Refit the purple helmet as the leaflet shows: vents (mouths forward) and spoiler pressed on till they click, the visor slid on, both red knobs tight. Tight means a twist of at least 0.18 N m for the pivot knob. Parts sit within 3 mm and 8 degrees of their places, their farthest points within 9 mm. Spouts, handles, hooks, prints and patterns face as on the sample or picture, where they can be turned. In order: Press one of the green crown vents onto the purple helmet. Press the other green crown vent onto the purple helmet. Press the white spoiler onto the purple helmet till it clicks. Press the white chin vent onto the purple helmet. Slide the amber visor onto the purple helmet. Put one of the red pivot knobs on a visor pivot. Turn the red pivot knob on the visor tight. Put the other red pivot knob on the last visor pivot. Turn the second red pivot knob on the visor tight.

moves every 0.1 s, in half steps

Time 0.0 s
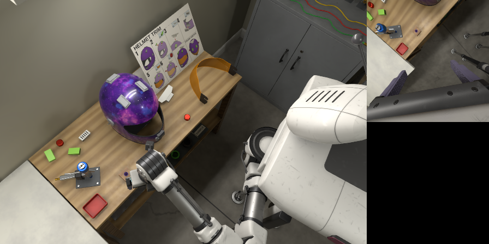C564 R483742307491599505595508529110e554714250

R500500500500500500460
R498500501500502500460
R492500502499506503460e502488503
R483500503498516505460e504476507
R475500505495524507461e498478508
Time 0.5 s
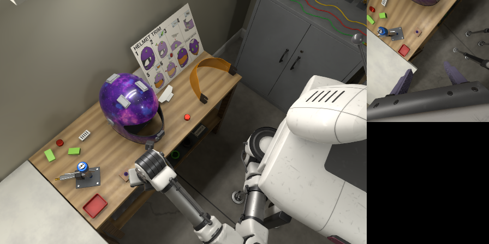C564 R481742307489599505597510521072e554712250

R465502508494530510500
R456504515492534511500
R447506520492536511500
R438506525492536511500
R431508532492536511500e445506524
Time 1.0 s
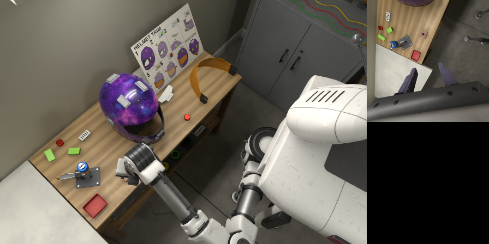C564 R467744312481598503598519490054e546713253

R425510537491536512500e441502530
R420514542491536512500e437504535
R416518547490536510500e435510539
R411522550490534510500e427522545
R410528552488534511500
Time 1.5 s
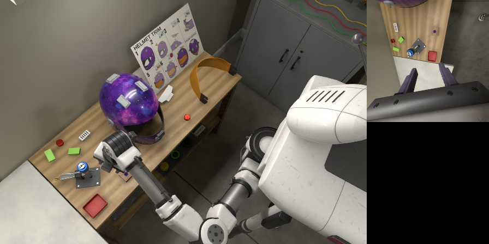C564 R446748323473596502587525458054e528715263

R409532555488534511500
R409536555488534511500
R409542555488532511500e441518558
R412548556488532511500e445518561
R417552556488532511500e449522560
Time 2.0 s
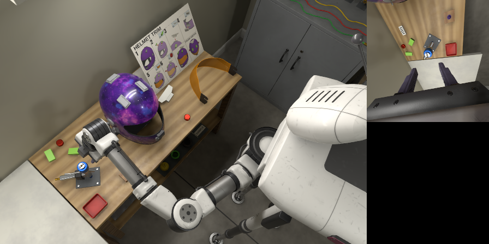C564 R423759337465594501568526431054e512720278

R418558555487530510500e453530560
R422564553485530511500e454530565
R426570553485530511500e458532565
R433576549487528510500e463534562
R437578547487528510500
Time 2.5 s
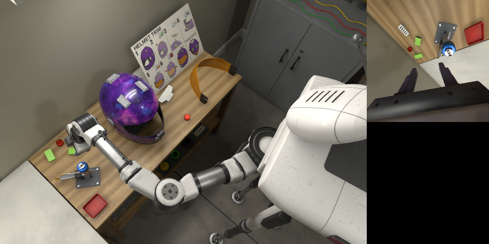C564 R403776350459591499546520413054e500728294

R443586546485528511500
R448590543485528511500
R455596539486526508500
R462600535486524508500e485544552
R470604533486524508500
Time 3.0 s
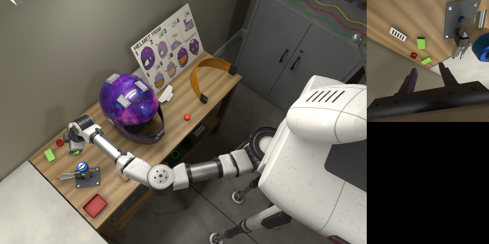C564 R391800360452588498522510403054e494741309

R476606527486522508500
R481602524488520507500
R484590520490518506500
R490568515491514505500
R493544508495508503500
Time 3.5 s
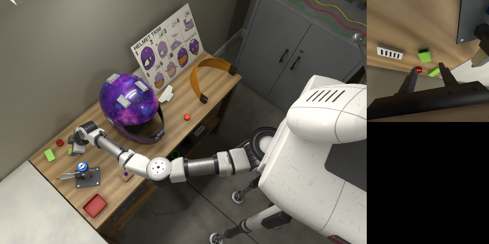C564 R387822365448585497506501400054e493753320

R496522505497504502500
hold
R501502502
hold
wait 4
R491512500500504500500
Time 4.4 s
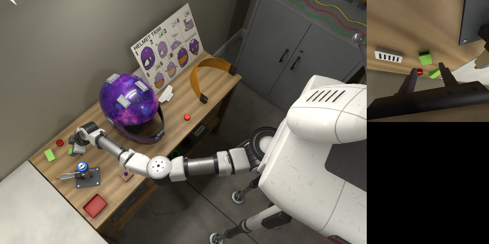C564 R386824366447585497505500400054e493755321

R480522502500508500500
R483530503
R489530501501504502500
R496530500
R497526499500500500500
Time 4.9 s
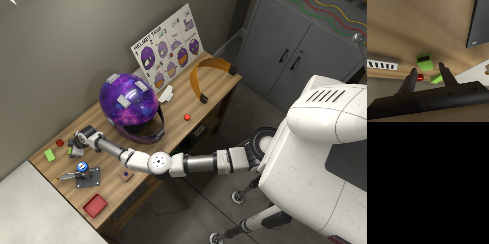C564 R383831366447585500500500400054e493759327

R501520502
R500512500
R500504500
hold
R500500500500500500460
R500500500500500500460
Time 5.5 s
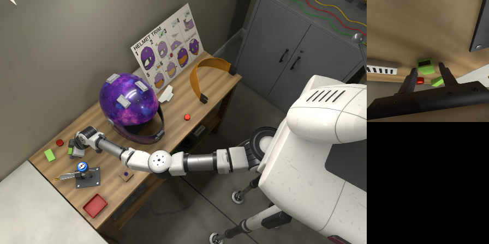C564 R383833366447585500501500400054e494761329

R500500500500500500460e497492499
hold
R500500500500500500460
R500500500500500500467
R500498500
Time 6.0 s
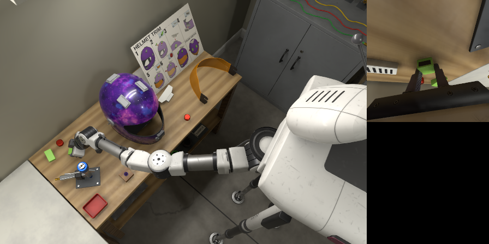C564 R383833366447585500501500400031e493760329

R500492500
R500482500
R500466500
R500454500
R500458500
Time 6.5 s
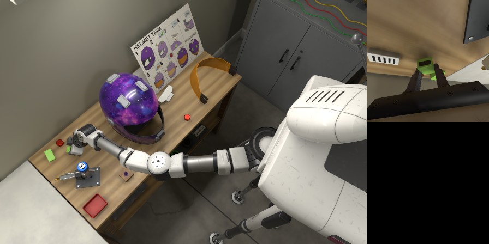C564 R383826366447585500501500400031e493757326

R500472500
R499486498
hold
hold
hold
R504490503
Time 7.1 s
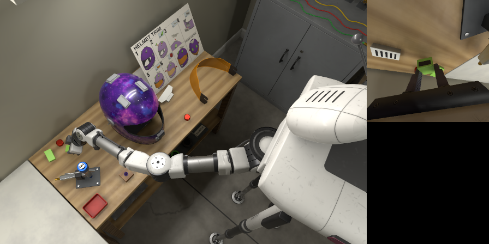C564 R383823366447585500501500400031e492755325

R507476505500502500500
R515450510499504503500
R522428515497506504500e500454459
R530406517497508504500e500440454
R534396520497510502500e503434460
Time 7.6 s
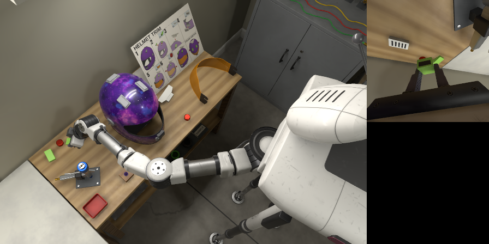C564 R389806369445583501496498400031e492746316

R537392521495510503500
R538392522495510503500
R539394524496510505500e509438475
R541394525496510505500
R544396526496510505500
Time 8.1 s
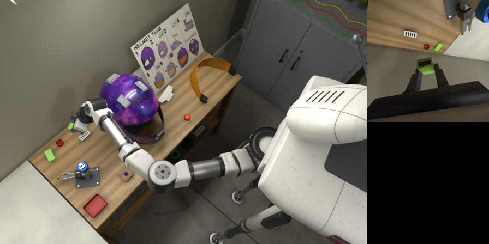C564 R399779376442581502487493401031e494730309

R545396528494512506500
R548400528494512506500e513440490
R552404533494512506500e515438494
R557406532492514507500e516440496
R561410535492514507500e517446497
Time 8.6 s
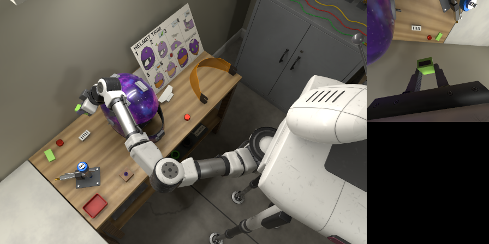C564 R412754384438578504476486404031e498715306

R564414537490516508500
R570420543490516508500e508474502
R576432547489518509500e500496504
R582442548490518510500e496502509
R588458552486520512500e500494512
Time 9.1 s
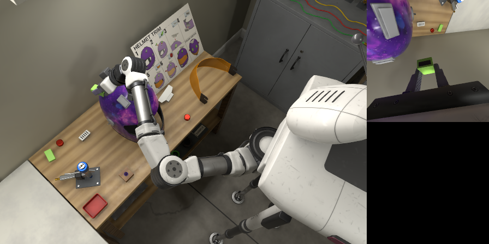C564 R432735395432573507464475410031e500709307

R592472554486520512500e495502519
R595494555486520512500e493504524
R596510557486520512500e495494528
R593526556484520513500
R592538554484518513500
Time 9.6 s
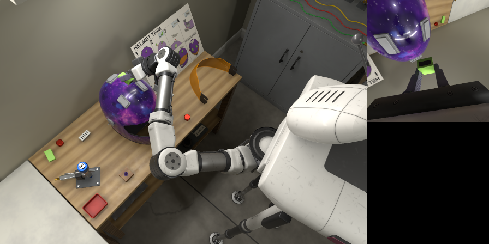C564 R456736410426566511452459422031e499708313

R586550551486518512500
R578554546487516510500e494496547
R559546536490512508500e497494540
R540530523494508506500
R519516510497504502500
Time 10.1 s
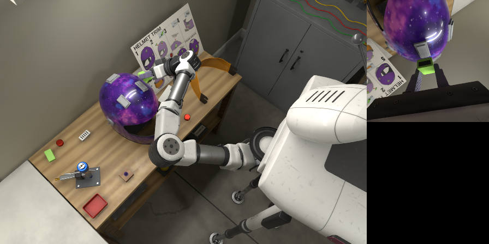C564 R472747419422561514448448432031e497707323

hold
hold
hold
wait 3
R499514489508498498500
R496526480515496494500
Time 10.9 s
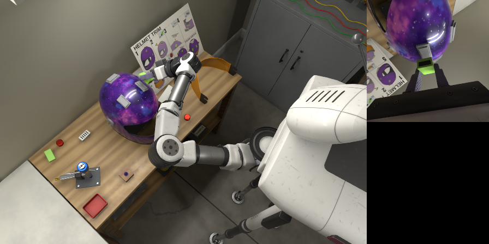C564 R472749418423562515448451430031e497708323

R489534476513496495500
R488530482507498496500
R491524491503500498500
R493514495
R495508503
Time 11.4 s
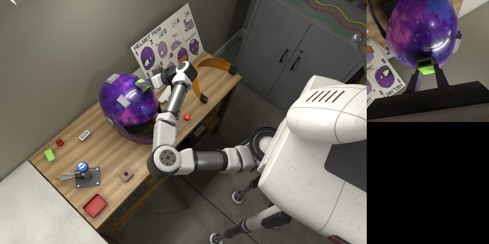C564 R469755415424563517447456427031e496714316

R496506509
R495508512
R495508512497500499500
R496508509492496502500
R498510505489494504500e501484531
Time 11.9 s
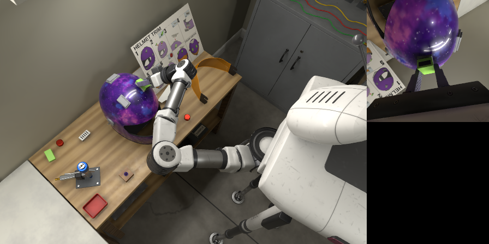C564 R468756416422562513450452428031e495714320

R498510501490494503500
R498512497494496501500
R496514493495498498500
R494520490496498497500
R491524489
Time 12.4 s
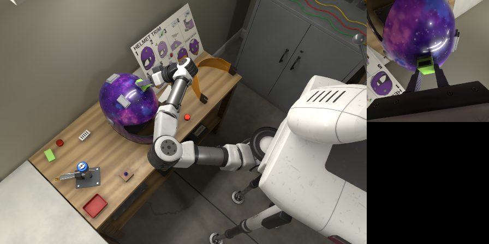C564 R468756416421560509452448429031e496711323

R489530488497496495500
R486532487493494492500
R486534487492494490500
R488534486492494490500
R488534486492494490500
hold
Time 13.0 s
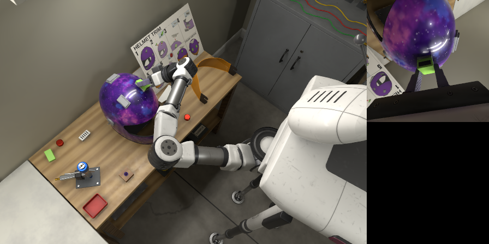C564 R468756416421561508452448429031e496712323

hold
R485536485
R484538484493494492500
R481540483
R481544483494496494500
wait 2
R481542483
R484538484
R487530489496496493500
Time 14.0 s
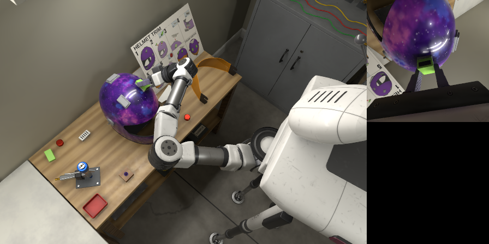C564 R468756416421561508453448429031e495712323

R491520491497498495500
R495510496498498497500e502492499
R499502498499498498500e501492502
R502498499e501494502
R502496499
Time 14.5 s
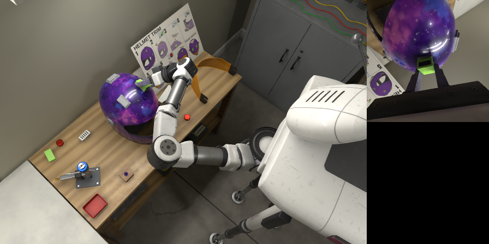C564 R468756416421561508452448429031e496711323

hold
hold
R502494499500500500523
hold
hold
R503496501
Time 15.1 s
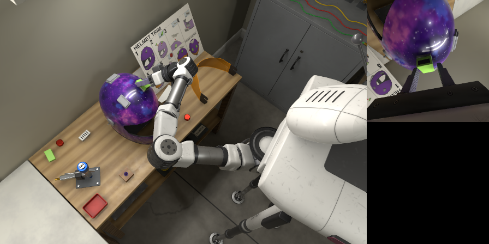C564 R469755416421561508453448429053e496711323

hold
hold
R503498501
R507492501
R518480504499500498500
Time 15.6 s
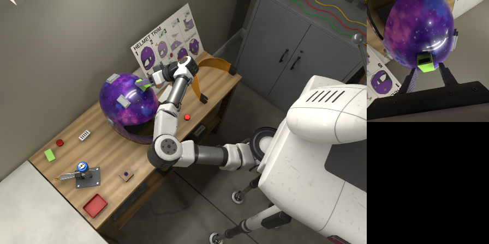C564 R469754416421561508452448429054e496710323

R528470505
R531450506
R524432505e514464508
R514418504e516460505
R507414501e518460499
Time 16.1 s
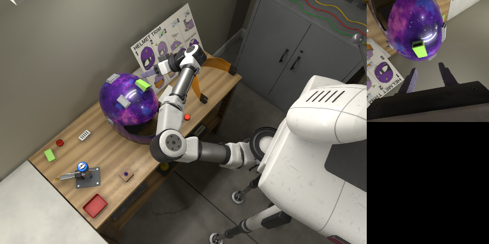C564 R475738417421561508452448429054e498703325

R502434499
R499466498
hold
hold
hold
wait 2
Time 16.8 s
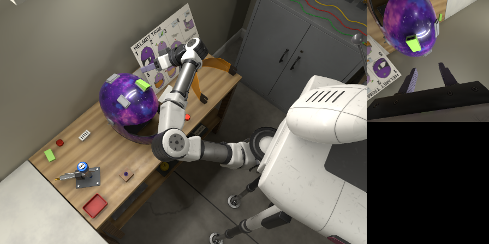C564 R475732417421561508452448429054e500700325

B501502500
B502507500
B503512500
B504518500
B505522500
